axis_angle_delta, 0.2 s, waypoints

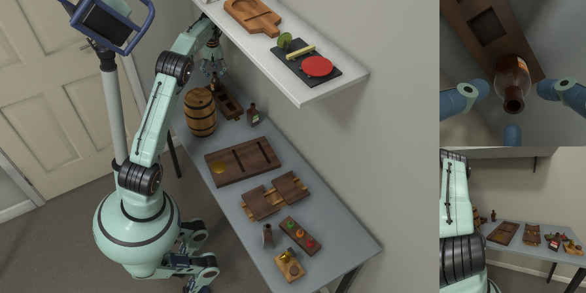R 366 497 140, -2 4 -100, -66 75 4, 50, tips 0 -33 147, 28 17 146, -29 17 147. Base. Camera 83 -769 1176, 13 62 -77, 95 -29 -7

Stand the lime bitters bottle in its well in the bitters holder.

position: 0.9 -2.4 1.4; rotation: -0.27 -0.17 0.95 1.6; gripper: 5.0; thumb: 0.0 0.0 0.0; index: 0.0 0.0 0.0; middle: 0.0 0.0 0.1
base: 0.0 0.0 0.0
